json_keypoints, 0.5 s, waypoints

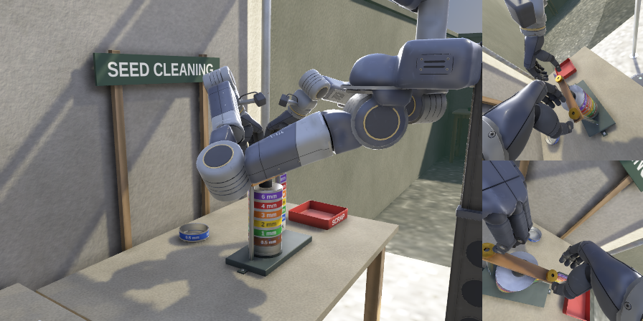R 455 -88 314, 0 0 -100, 99 -17 0, 44, tips 15 17 125, 21 76 125, 4 76 125, -12 77 121, -27 79 109. L 454 67 325, 0 0 -100, 3 100 0, 43, tips 15 -18 124, 21 -76 125, 4 -76 125, -12 -77 121, -28 -79 109. Base. Camera -150 999 561, 55 -81 -21, -83 -56 0
{"right": {"points": [454.9, -87.6, 433.7, 422.8, -82.6, 313.8, 486.3, -93.2, 313.6], "thumb": [15.1, 16.9, 124.6], "index": [20.8, 76.2, 125.4], "middle": [4.0, 76.5, 125.3], "ring": [-12.5, 77.3, 121.4], "little": [-27.3, 79.3, 109.4]}, "left": {"points": [454.6, 66.6, 444.7, 455.0, 98.6, 324.8, 453.2, 35.1, 324.7], "thumb": [14.9, -17.7, 124.5], "index": [20.8, -76.1, 125.3], "middle": [4.1, -76.4, 125.4], "ring": [-12.5, -76.9, 121.3], "little": [-27.5, -79.1, 109.5]}, "base": [0.0, 0.0, 0.000]}

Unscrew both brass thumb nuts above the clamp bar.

{"right": {"points": [453.5, -86.8, 417.2, 421.4, -81.1, 297.3, 484.4, -92.4, 297.0], "thumb": [15.0, 17.8, 124.6], "index": [20.8, 75.5, 125.5], "middle": [4.1, 76.4, 125.5], "ring": [-12.5, 77.8, 121.4]}, "left": {"points": [452.2, 61.8, 417.2, 457.7, 93.0, 297.1, 446.1, 30.1, 297.3], "thumb": [15.0, -17.5, 124.6], "index": [20.8, -76.3, 125.0], "middle": [4.1, -76.1, 125.4], "ring": [-12.5, -76.6, 121.3], "little": [-27.4, -78.5, 109.5]}}
